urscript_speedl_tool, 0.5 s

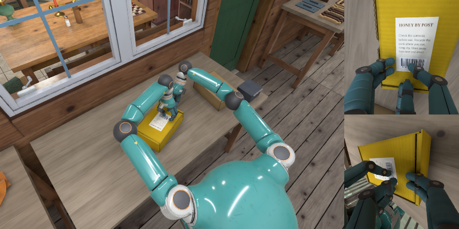R 28 902 753, -30 83 -48, 44 56 70, 18, tips 0 -18 146, 12 17 147, -12 17 147. L 13 906 702, 7 100 -6, -85 8 52, 27, tips 0 22 146, 12 -23 147, -12 -23 147. Base. Camera 1006, 3 79 62, 100 -4 0

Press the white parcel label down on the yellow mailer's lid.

speedl(in_tool([0.000, 0.000, 0.000, 0.00, 0.00, 0.00]), a=5) # right
rq_move(202) # right
set_thumb([0.000, 0.000, 0.000]) # right
set_index([0.000, 0.000, 0.000]) # right
set_middle([0.000, 0.000, 0.000]) # right
speedl(in_tool([0.066, 0.032, -0.002, 0.00, 0.00, 0.00]), a=5) # left
rq_move(192) # left
set_thumb([0.000, 0.002, -0.002]) # left
set_index([0.000, 0.000, 0.000]) # left
set_middle([0.000, 0.000, 0.000]) # left
set_base([0.000, 0.000, 0.000])
